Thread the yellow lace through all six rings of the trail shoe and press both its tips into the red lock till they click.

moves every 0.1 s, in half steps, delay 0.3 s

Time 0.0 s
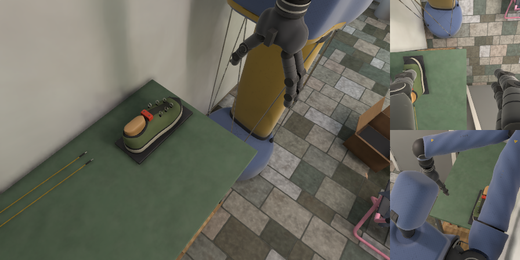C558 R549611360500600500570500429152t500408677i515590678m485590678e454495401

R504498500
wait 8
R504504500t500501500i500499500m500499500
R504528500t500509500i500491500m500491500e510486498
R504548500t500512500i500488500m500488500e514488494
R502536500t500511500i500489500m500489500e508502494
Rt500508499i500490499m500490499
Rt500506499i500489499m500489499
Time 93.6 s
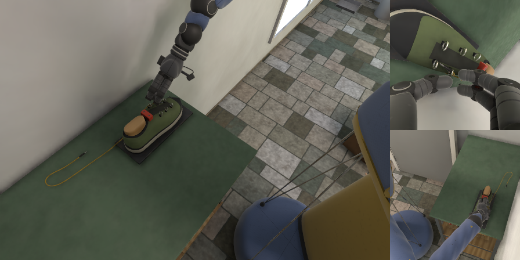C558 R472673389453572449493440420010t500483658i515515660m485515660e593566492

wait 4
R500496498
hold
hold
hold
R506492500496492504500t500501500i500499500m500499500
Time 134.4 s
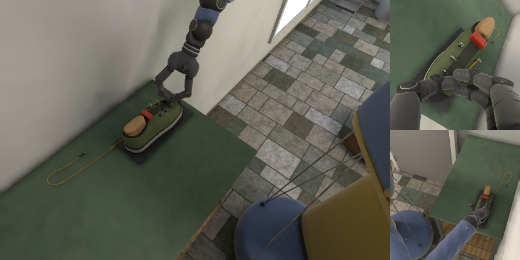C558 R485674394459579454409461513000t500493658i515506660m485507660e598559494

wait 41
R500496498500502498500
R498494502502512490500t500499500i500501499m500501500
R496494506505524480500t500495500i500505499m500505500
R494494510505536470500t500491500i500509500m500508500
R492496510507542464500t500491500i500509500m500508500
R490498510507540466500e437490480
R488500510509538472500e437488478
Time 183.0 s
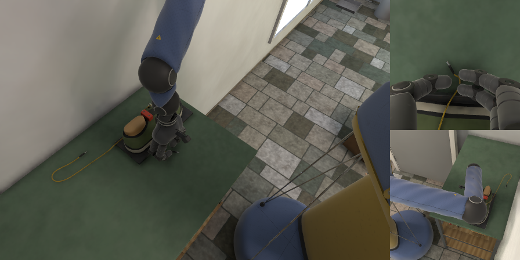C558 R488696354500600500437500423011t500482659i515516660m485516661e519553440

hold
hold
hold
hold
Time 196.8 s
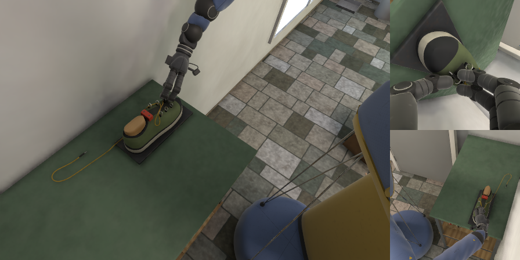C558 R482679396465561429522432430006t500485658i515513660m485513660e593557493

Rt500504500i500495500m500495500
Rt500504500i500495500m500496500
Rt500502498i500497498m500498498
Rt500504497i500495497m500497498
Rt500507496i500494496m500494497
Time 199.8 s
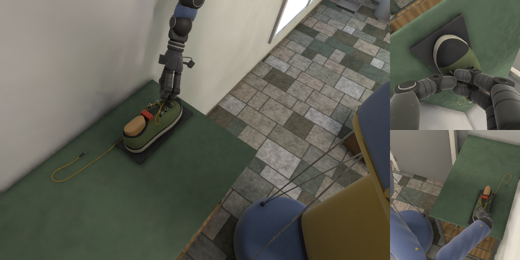C558 R482679399480580444535453419000t500491658i515507660m485507659e582549489

R502492502518498493500
R502492500518494491500
R502492500518492491500
R502494500520492491500
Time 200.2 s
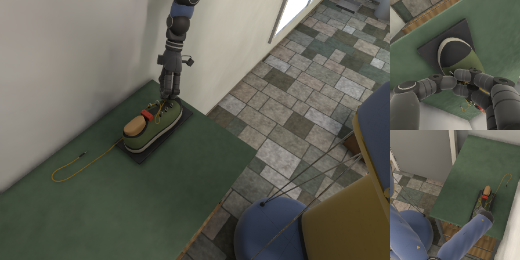C558 R482679400483588455534462414000t500491658i515507660m485506659e578549488

R502494500522492489500
R502492498522492489500
R502492500522492489500
R502494500522494489500
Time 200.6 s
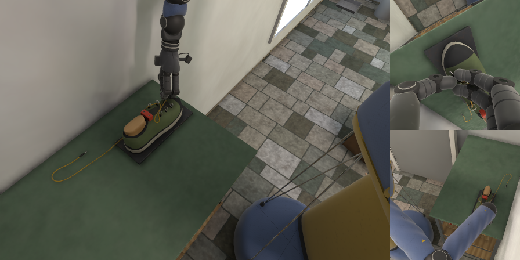C558 R482678401491594466536471411000t500491658i515507660m485506659e570546484

R502494498516496493500e457482473
hold
Rm500499500
hold
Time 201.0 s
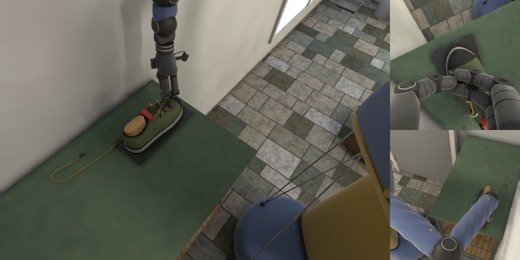C558 R483678402501598481539482410000t500491658i515507660m485506659e558542477

hold
R502498500
R504498504
R506496508
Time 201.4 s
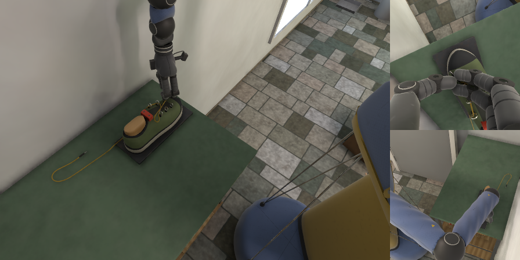C558 R483677402502599484540485410000t500491658i515507660m485506659e556540475

R506494510502500498500
R508494510512502496500
R510494510522502497500
R512492510528502495500
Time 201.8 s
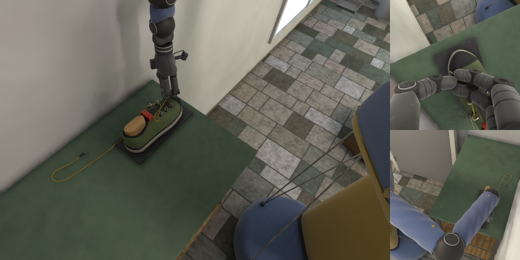C558 R483677403502599484540485410000t500491658i515507660m485506659e557540476

R514490512534504495500
R516488515536504495500e440476450
R517484517532504495500e445476452
R519478519520506497500
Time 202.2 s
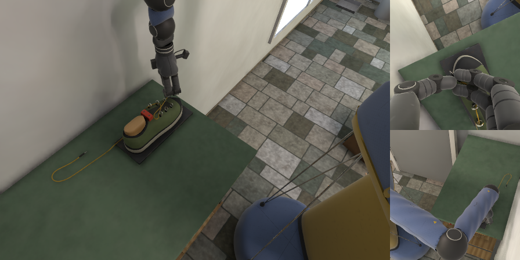C558 R485677407505600497538496408000t500491658i515507660m485506659e551538472

R523472523508508498500
R527470529502508498500
R527468529502508500500
R529468531500508500500
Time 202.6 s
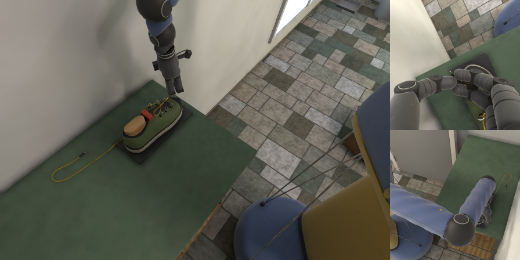C558 R489674411508598518535514407000t500491658i515507660m485506659e543533465

R531470533498510500500
R535476537498508500500
R537478539496508502500
R539480541496508504500e573502544
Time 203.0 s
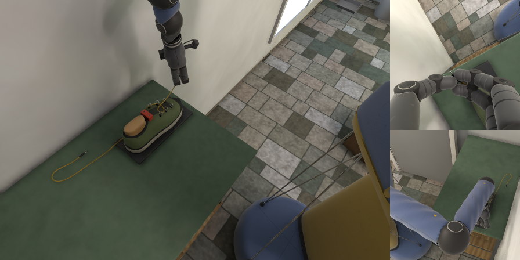C558 R494667418509598518529514405000t500491658i515507660m485506659e551531471

R541482543496508504500e575504542
R539480541494506504500
R535480539492506504500
R515484530492508506500
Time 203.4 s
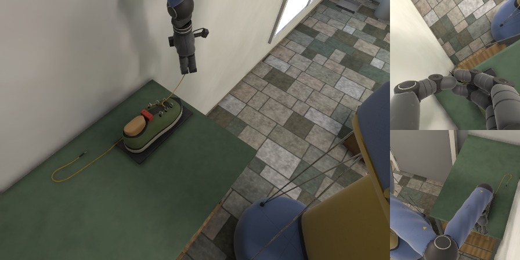C558 R502663427508599514523512403000t500491658i515507660m485506659e566531480

R493494520492510506500
R468506501492512506500
R450516484494514506500
R439522474494516504500e453502480
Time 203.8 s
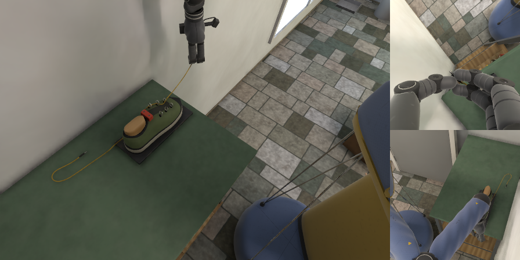C558 R508660435505600508517507402000t500491658i515507660m485506659e583533488

R437526472494516504500e453502480
R435530470496516506500e445508474
R433532468498516504500e437510470
R431536464500518502500e423514460
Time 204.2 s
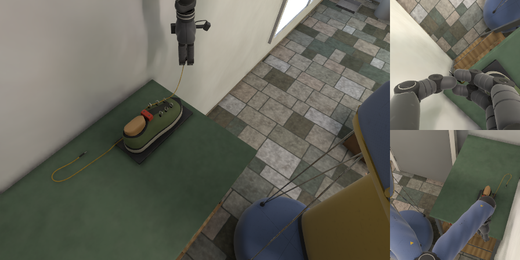C558 R498664434502600502506502400000t500491658i515507660m485506659e578534487

R437536464500516502500e429516460
R463522477500510502500
R490504492
hold
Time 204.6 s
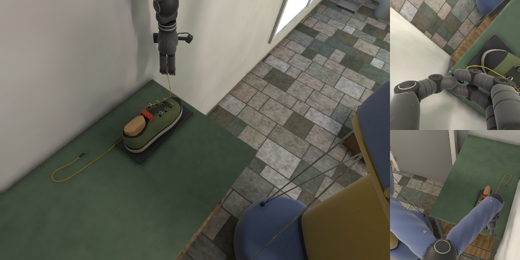C558 R483671427501600500494500400000t500491658i515507660m485506659e563535479

hold
hold
R500498496
R498498496
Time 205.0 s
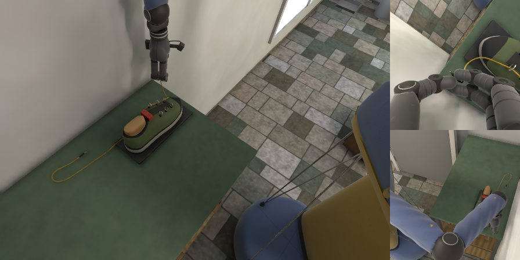C558 R478675424501600500489500401000t500491658i515507660m485506659e558537476

R498498496
hold
hold
hold
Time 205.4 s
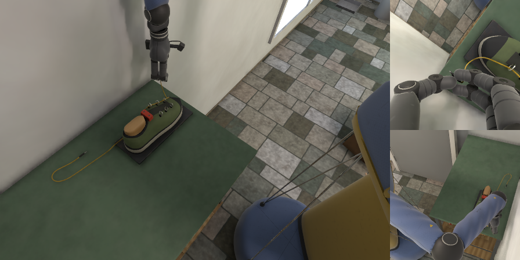C558 R477675424500600500489500401000t500491658i515507660m485506659e557537476

hold
hold
hold
hold
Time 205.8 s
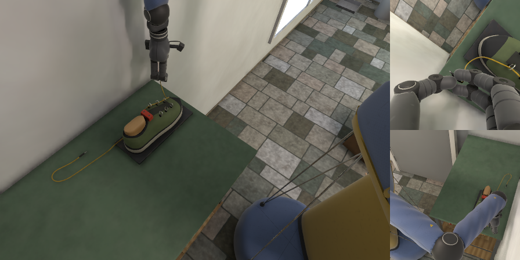C558 R477675424500600500489500401000t500491658i515507660m485506659e557537476

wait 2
R488502488
R471508475500502500500
R463514469500504500500
R463518469500504500500
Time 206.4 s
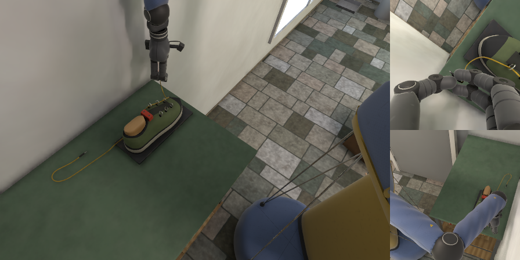C558 R477675424500600500489500401000t500491658i515507660m485506659e557537476

R465522471500504502500
R469528473500506502500
R473536477500506500500e457522465
R477546483500506500500
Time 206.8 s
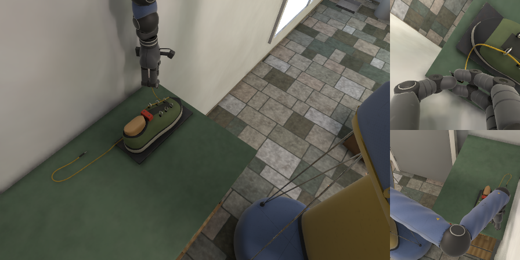C558 R468679418500600500487500401000t500491658i515507660m485506659e549539470

R486552492500504502500
R498552502
R508542508500502502500
R516530511
